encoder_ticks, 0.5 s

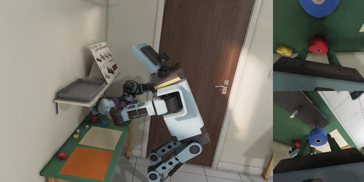R joints 85 30 -60 127 61 -98 25, 417 -58 127, 19 28 -94, -85 53 -1, 56. L joints 97 6 -82 67 49 -58 36, 651 -48 23, 46 -27 -85, 50 87 -1, 57. Torso joints 370. Base. Camera 162 1384 804, 10 -94 -33, -99 -13 9
3013,2387,1363,3499,2744,934,2328,56,3151,2120,1110,2811,2611,1384,2456,57,370,0,0,2048

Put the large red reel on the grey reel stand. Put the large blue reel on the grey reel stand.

2997,2391,1351,3494,2723,950,2321,51,3151,2121,1110,2812,2611,1384,2456,52,370,0,0,2048
